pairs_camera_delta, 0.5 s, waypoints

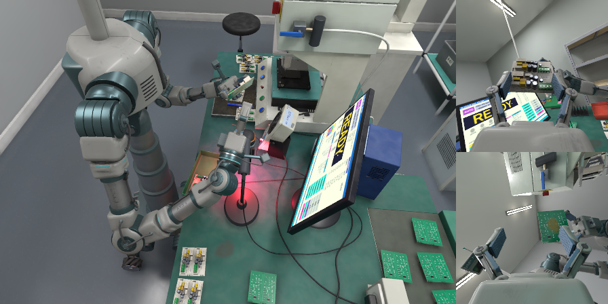R 52 -123 823, 30 -94 17, -3 17 99, 96. L 29 -207 923, 20 21 -96, -81 59 -4, 75. Base. Camera 1759, 0 -63 -78

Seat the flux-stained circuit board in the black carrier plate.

R: position x=-9 y=+27 z=-29 rotation rx=+0.2 ry=+0.0 rz=-0.1 | L: position x=+6 y=+4 z=+74 rotation rx=+19.6 ry=-2.9 rz=-7.2 grip=-5 | base forward=+0 left=+0 turn_left=+0.0
